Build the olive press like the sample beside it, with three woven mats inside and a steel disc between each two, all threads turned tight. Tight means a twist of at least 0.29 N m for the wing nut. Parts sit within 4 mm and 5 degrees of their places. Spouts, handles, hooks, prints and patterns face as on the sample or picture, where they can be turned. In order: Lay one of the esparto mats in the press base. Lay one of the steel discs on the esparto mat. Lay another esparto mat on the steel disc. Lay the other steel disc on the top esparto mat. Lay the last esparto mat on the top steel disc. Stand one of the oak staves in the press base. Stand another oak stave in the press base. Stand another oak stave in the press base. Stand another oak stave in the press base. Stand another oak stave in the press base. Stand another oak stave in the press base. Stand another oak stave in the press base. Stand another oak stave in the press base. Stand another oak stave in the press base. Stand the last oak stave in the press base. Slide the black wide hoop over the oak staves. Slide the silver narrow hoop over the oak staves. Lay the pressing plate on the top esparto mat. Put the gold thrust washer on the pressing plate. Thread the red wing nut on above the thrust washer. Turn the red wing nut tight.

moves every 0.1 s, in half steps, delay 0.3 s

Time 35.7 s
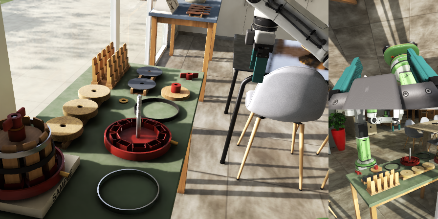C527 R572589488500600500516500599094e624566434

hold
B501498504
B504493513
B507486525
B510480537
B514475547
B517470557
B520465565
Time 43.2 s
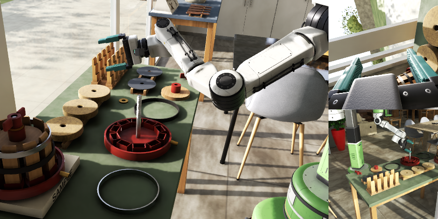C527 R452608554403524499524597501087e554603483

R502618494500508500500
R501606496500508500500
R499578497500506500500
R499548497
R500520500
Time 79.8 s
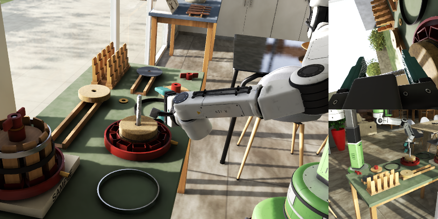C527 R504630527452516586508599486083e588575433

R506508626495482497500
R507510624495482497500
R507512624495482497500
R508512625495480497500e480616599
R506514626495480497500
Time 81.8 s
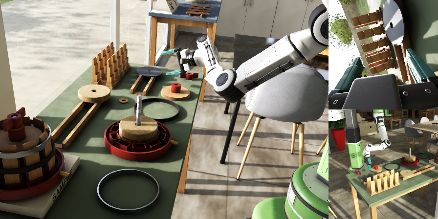C527 R511646655415537538534593485091e568619548

hold
hold
hold
hold
hold
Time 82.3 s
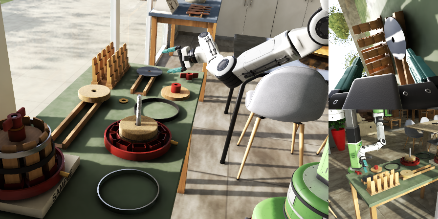C527 R512647662414537535534593486091e570615557

hold
R497500501
hold
R497500501
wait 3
R493508503
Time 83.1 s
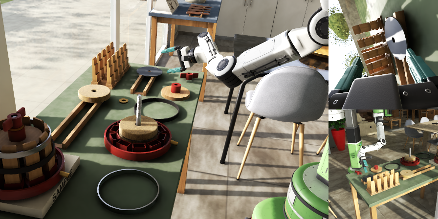C527 R511647662414537535534593486091e570615557

R486520507
R476532511
R470536513
R465530513499500497500
R467520514
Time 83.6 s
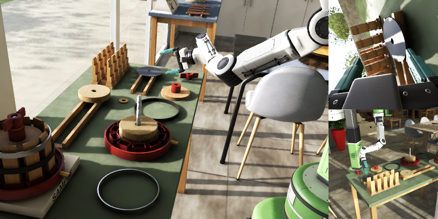C527 R508651664414537535534593486091e570613560

R472514513
R476510511
R487504506
hold
hold
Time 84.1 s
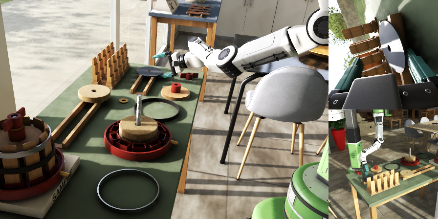C527 R500657667414538535535593486091e572607568

R500500500500500500460
R500500500500500500460
R500500500500500500460
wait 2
R500498500500500500460
R500498500500500500460
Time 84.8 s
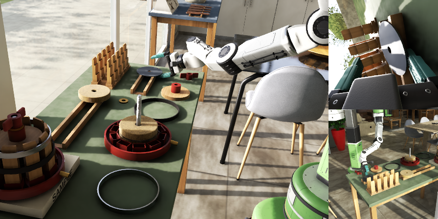C527 R499657667414538535535593486083e572607569

R500498500500500500460
R500498500499500502460
R500498500499500502460
R500498500500500500462
hold
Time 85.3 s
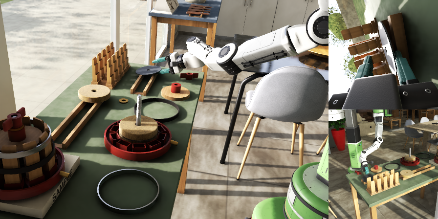C527 R499657667414538535535593485038e572607569

hold
R502500501
hold
hold
hold
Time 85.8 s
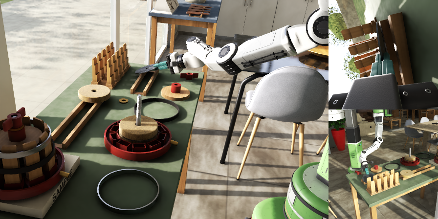C527 R499656667414538535535593486003e572606569

hold
hold
R503486499
R501470498
R497450486
R497438472502498504500
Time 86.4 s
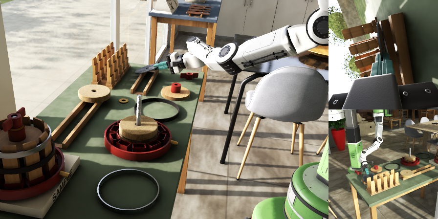C527 R500656667414538535535593486003e572607569

R495440435502492504500
R493448402503486507500
R489456378503478509500e486548405
R489460371502472511500
R490462366502466511500
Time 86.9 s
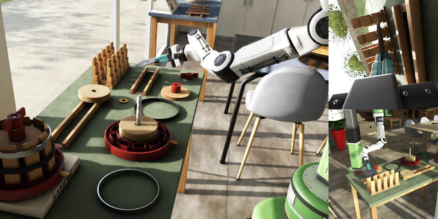C527 R499643654412537531535593488003e566614553

R491464365504464512500
R493464366503464514500
R491464365500462514500
R491464365498462513500
R494464364498462513500e516522446
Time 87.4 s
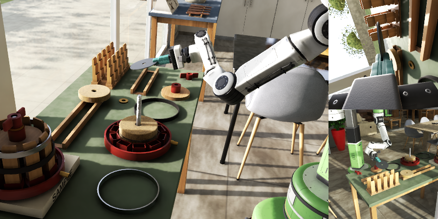C527 R497634620404528505528596498003e568624533

R495464362498464513500
R494466364498464513500
R495468362497462512500
R497470364496462514500e535526461
R498472362496462514500e545530468
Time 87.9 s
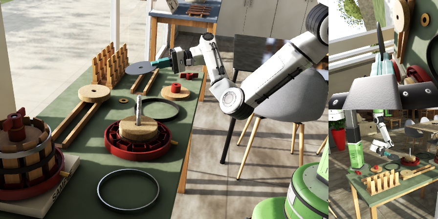C527 R496625585405519474518598505003e573631519

R499476363494462513500e548530471
R498480362492462512500e555530481
R498488365492464512500
R502498374493466510500
R502506391492470509500
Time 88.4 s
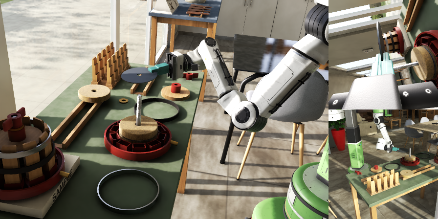C527 R495619550418508444507600505003e584638511

R500512423494478506500
R499514454495486504500
R502508479
R502502494
hold
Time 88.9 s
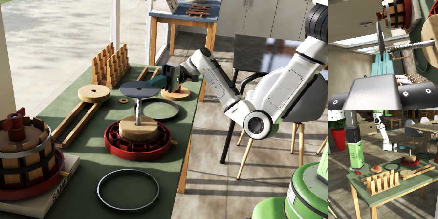C527 R495621526432501426501600501003e592641508

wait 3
R502498501
hold
R502498501499500502500
hold
hold
R501506498
R501516498498500503500
R500522500
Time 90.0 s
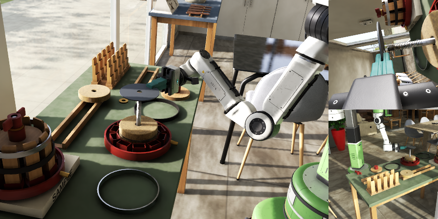C527 R496622525433500426501600500003e592642508

R500518500
R500510500
hold
hold
hold
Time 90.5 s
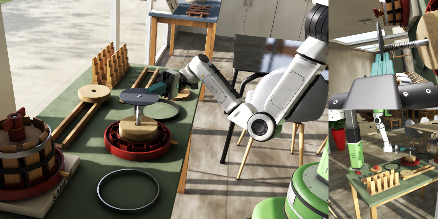C527 R496626525433499426499600500003e595642508

R500510500
R500526500
R502552501
R502568501500500500500
R500570500502500497500
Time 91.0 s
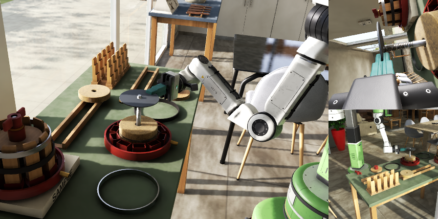C527 R495629525433499426499600500003e595643509

R500560500506500494500
R500546500507500493500
R500534500506500494500e498500496
R500518500504500498500
hold
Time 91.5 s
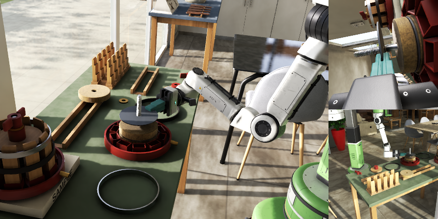C527 R496646525433505426503600504003e598644510

hold
hold
R500498500500500500510
R500498500500500500507
hold
hold
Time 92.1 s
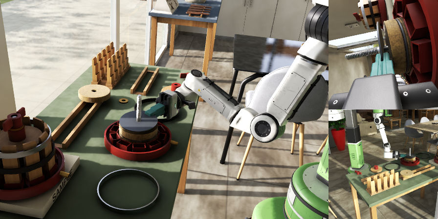C527 R495648525433508426505600506003e598644510

hold
hold
hold
hold
R511498509
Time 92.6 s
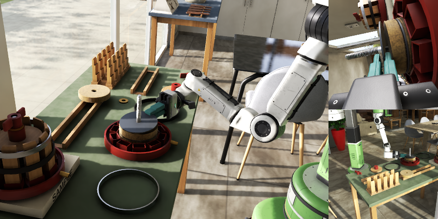C527 R495648525433508426505600506010e598644510

R520498520
R533496536
R540492548500502500500
R547490560500508500500
R545488563501514498540
R528486552501516498540
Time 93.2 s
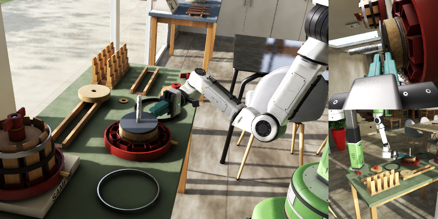C527 R501647532433508426505600506010e600645512

R502486537501516498540
R469490540502522497540
R444494552503530495540
R422500568503540495540e441482480
R407504583504548493540e432474476
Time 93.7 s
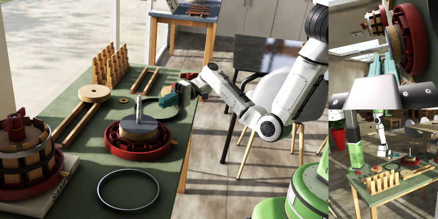C527 R505644545423510438508599506010e604646515

R400506590503554492540e426468478
R401506593503556492540e422464480
R401506593504556491540
R403506592502554489540
R412506586501550491540
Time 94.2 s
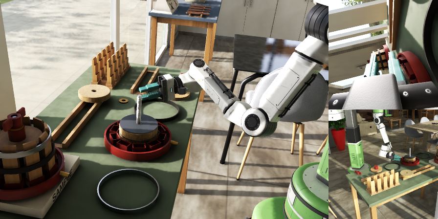C527 R482645566405516474516599504032e586639510

R424506572500544493532
R444504552502534494500
R466504533501522496500
R486502514
R495500504
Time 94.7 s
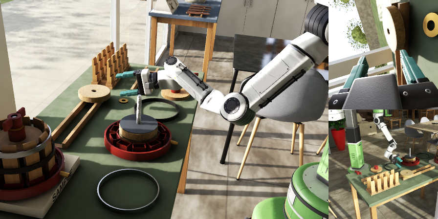C527 R461647586404523513523597497077e567626509

R500500500500502500500
hold
hold
R492510502
R483522503
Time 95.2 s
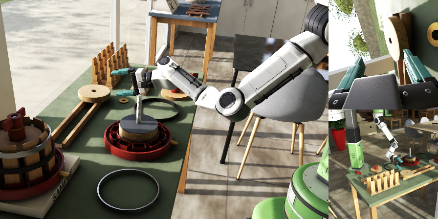C527 R459647587405524518524597496082e565624509

R474534507
R467538507
R463532509
R463520509
R467510507
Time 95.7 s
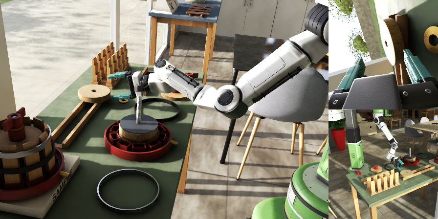C527 R454653589405524518523597495082e563622513

R473506504
R484502502
hold
hold
R500498500500500500460
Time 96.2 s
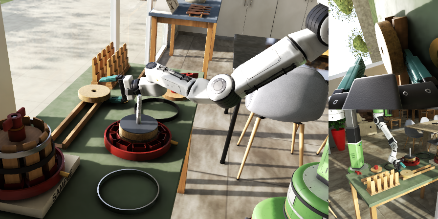C527 R446657590405524518523597496082e558617520

R500500500500500500460
R500500500500500500460
R502500501500500500460
R502498501500500500460
R500498500500500500460
R498498499500500500460
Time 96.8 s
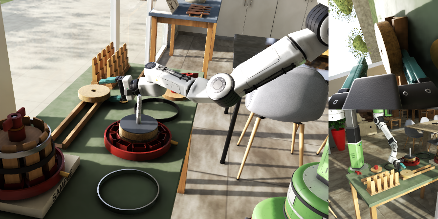C527 R446657590405524518524597496062e558617521

R500498500500500500460
R500498500500500500465
hold
R500500500
hold
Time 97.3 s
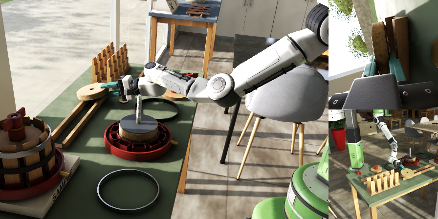C527 R446657590405524518524597496026e558617520

hold
R502486501
R503470499
R504448493500498500500
R510434481501494503500e498498463
R529422457501480506500
R545416432500466507500
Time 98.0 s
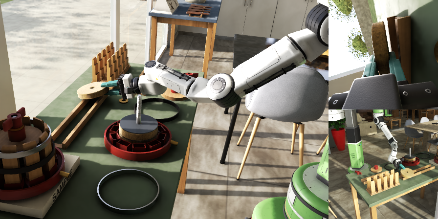C527 R446653590405525518524597495026e558617518

R558418416500454512500
R562420407498444513500
R567424403498440513500
R569424399498440513500
R574434398496440514500e514512504
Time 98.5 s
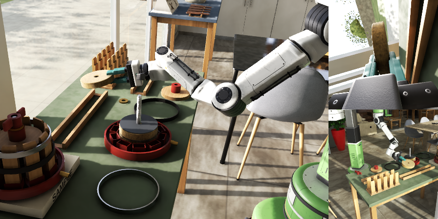C527 R456633575402519492519598501026e564624510

R578442396494440513500
R582458394492440512500e529526510
R585476393493440510500e556544527
R581500403492444509500e570550536
R571516415491452506500e568542535
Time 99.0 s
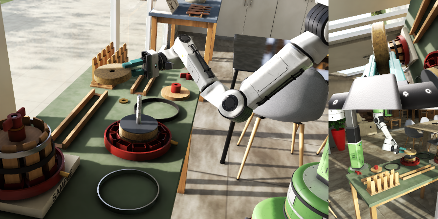C527 R475616548418509443507600505026e570629512

R552522439492466504500e551530529
R534518463495478504500e533518519
R515510484496488502500e516508513
hold
hold
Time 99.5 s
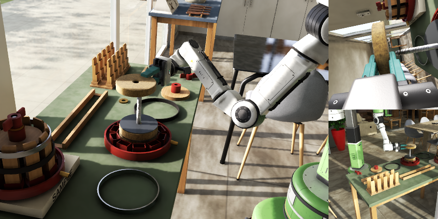C527 R493618527447501415501600501026e584638519

hold
R500504500500500500500
R500510500503500499500
R500516500
R500516500
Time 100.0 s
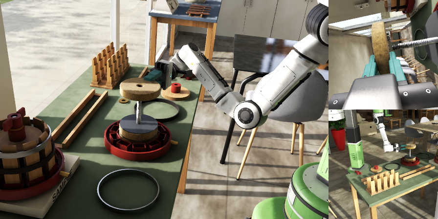C527 R494619526450501413501600500026e584638520

R500516500
R500514500500500500500
hold
hold
hold
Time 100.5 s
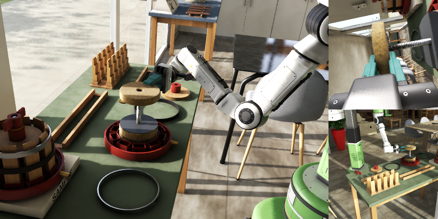C527 R494623526450502413501600502026e585638520

R501510498
R501526498
R500550500
R502566501500500500500
R502568501504500498500
R500560500508500496500
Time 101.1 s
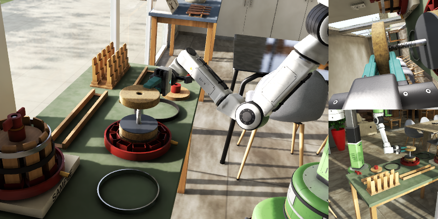C527 R494627526450502413501600502026e587639520

R498548499509500494500
R500534500508500496500
R500518500505500496500
hold
hold
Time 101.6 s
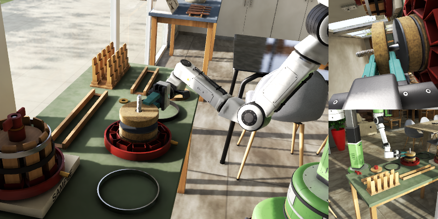C527 R493643526450508414504600507026e588640521

hold
R500498500499500502510
R500498500499500502507
hold
R501498498500500500500
hold
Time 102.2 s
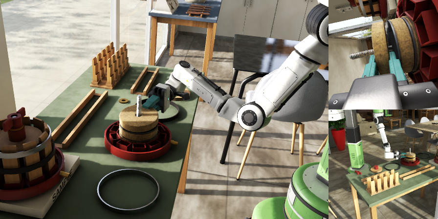C527 R493645526450510414505599509027e588640521

R500500500
hold
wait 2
R508498513
R517494528
R525488543
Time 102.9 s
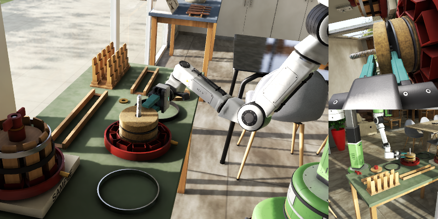C527 R493645526450510414505599509033e588640521

R527482546
R520474535e506500520
R511470517
R505480503
hold
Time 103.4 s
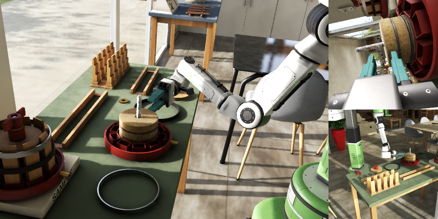C527 R499641535450510414505599509033e588640524

R500498500
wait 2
R500496500
R500486500e502488501
R500472500e502470501
R500458500e501458498
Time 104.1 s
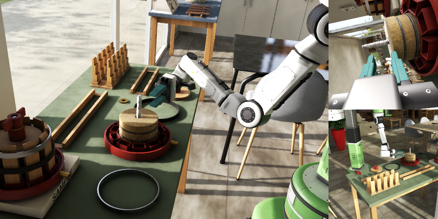C527 R499638536450510414505599509033e588640525

R502448501e498456499
R500448500e498458499
R500454500e500458500
R500458500e500458500
R500460500e501458498
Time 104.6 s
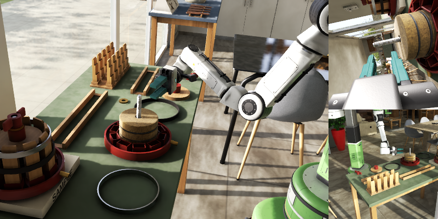C527 R499627536450510414505599509033e588630525

R500458500e501458498
R500456500e500458500
R500458500e502458501
R500458500e503458499
R502462501e501458498
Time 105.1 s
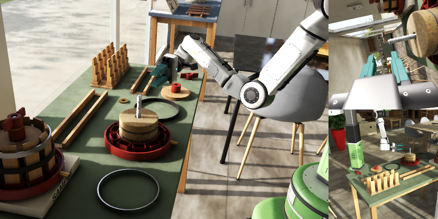C527 R499616536450510414505599509033e588619525

R502470501e503460499
Re503476499
R500496500
hold
hold
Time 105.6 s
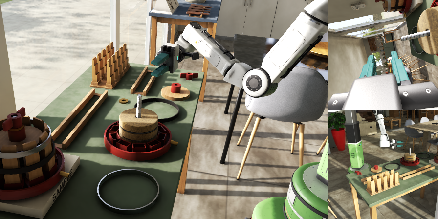C527 R499608536450510414505599509033e589609525

hold
hold
B501499499
B504494491
B510486479
R499500502 B516478468
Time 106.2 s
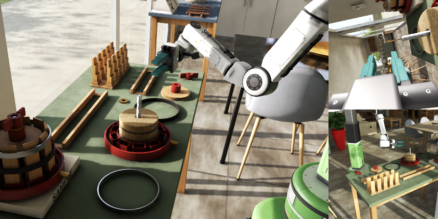C527 R499608536450510414505599509033e588609525

B521471457
B525465447
B528459439
B530454432
B532451427
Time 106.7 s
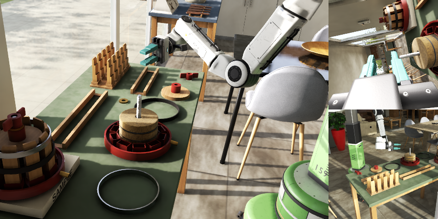C527 R484608571439510422506599508033e571609548

B534449424
B535448424
B534449426
B531452429
B529456435
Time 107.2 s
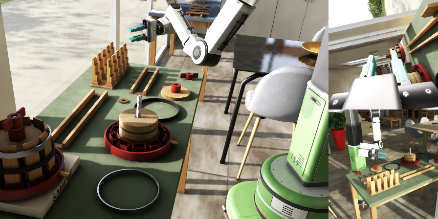C527 R468608646420510441508599506033e546609600

B527462442
B523468451
B518474461
B513482473
B507490485
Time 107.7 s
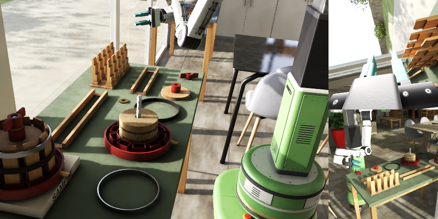C527 R471608711408510462510599504033e536609649

hold
hold
hold
hold
hold
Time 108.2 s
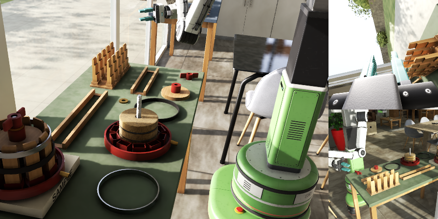C527 R475608726406510467510599503033e536609660

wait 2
R498502499501500498500
R494504498501500496500
R489508498500500493500
R486512500502500489500e487496498
R482518498503502485500e481496497
R478522497504502483500e480496494
